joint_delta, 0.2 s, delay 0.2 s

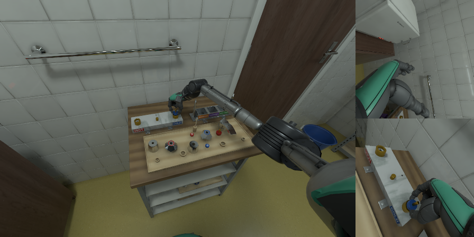R joints 60 29 -50 61 62 -55 -15, 662 -178 67, 1 0 -100, 84 55 1, 9, tips 9 29 124, 23 63 125, 7 45 70, -10 42 62, -22 41 56. L joints -15 16 95 141 97 -79 94, 246 471 440, 85 -50 17, -53 -75 41, 96, tips 15 12 123, 21 -106 124, 4 -106 125, -13 -107 122, -28 -104 102. Torso joints 271. Base. Head -16 38. Camera 125 -23 549, 69 -22 -69, -27 -96 3

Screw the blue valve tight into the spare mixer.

R500501500501499500501491t512514495i494487496m500500499r500500500l500500500 L500500501500501500500500 B500500500 E500500
